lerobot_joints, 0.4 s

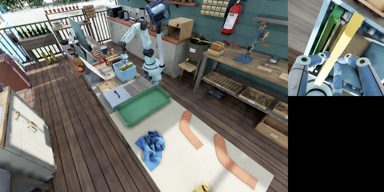R joints -6 -3 110 4 60 97, 381 57 204, 3 8 -100, -5 -100 -8, 13, tips 0 -23 147, 8 8 143, -4 8 144. Torso joints 172. Base. Camera 1001 1305 984, -41 -58 -70, -79 61 -5
{"j1.pos": -5.9, "j2.pos": -2.8, "j3.pos": 109.8, "j4.pos": 3.8, "j5.pos": 59.9, "j6.pos": 96.6, "grip.pos": 9, "thumb_x.pos": 0.0, "thumb_y.pos": -23.2, "thumb_z.pos": 147.0, "index_x.pos": 8.1, "index_y.pos": 7.7, "index_z.pos": 142.9, "middle_x.pos": -4.4, "middle_y.pos": 7.6, "middle_z.pos": 143.9, "t1.pos": 171.9, "forward.pos": 0.0, "left.pos": 0.0, "turn_left.pos": 0.0}

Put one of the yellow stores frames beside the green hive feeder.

{"j1.pos": -6.2, "j2.pos": -3.8, "j3.pos": 112.1, "j4.pos": 3.4, "j5.pos": 56.0, "j6.pos": 97.3, "grip.pos": 0, "thumb_x.pos": 0.0, "thumb_y.pos": -9.3, "thumb_z.pos": 140.6, "index_x.pos": 1.6, "index_y.pos": 1.7, "index_z.pos": 138.7, "middle_x.pos": 4.3, "middle_y.pos": -2.6, "middle_z.pos": 136.9, "t1.pos": 172.0, "forward.pos": 0.0, "left.pos": 0.1, "turn_left.pos": 0.0}
